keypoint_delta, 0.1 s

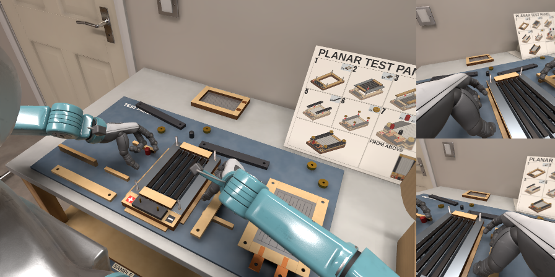R 11 565 463, -50 82 28, 53 3 85, 38, tips 6 6 124, 21 85 125, 6 34 78. L -167 566 556, 52 82 -25, -40 -3 -92, 34, tips 4 -11 122, 19 -86 125, 6 -34 78. Base. Camera 614, 0 67 74, 100 0 0

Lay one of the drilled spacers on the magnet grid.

R502489499502500503497500496t508502501i500500500m500500500 L499490502497499495501500503t511503502i501500501m500500500 B500500500
